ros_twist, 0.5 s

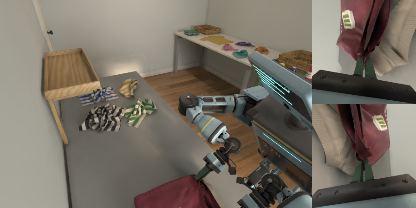R 490 -103 874, 80 1 -60, 60 0 80, 6. L 496 103 876, 80 -1 -60, -60 1 -80, 7. Base. Camera 872 279 1611, -34 -76 -56, -91 41 0

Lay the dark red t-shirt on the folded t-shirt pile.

right_twist: {linear: {x: -0.013, y: -0.003, z: -0.023}, angular: {x: 0.00, y: 0.00, z: 0.00}}
right_gripper: {position: 0.000}
left_twist: {linear: {x: -0.016, y: -0.002, z: -0.023}, angular: {x: -0.01, y: 0.01, z: 0.00}}
left_gripper: {position: 0.000}
cmd_vel: {linear: {x: 0.000, y: 0.000}, angular: {z: 0.000}}
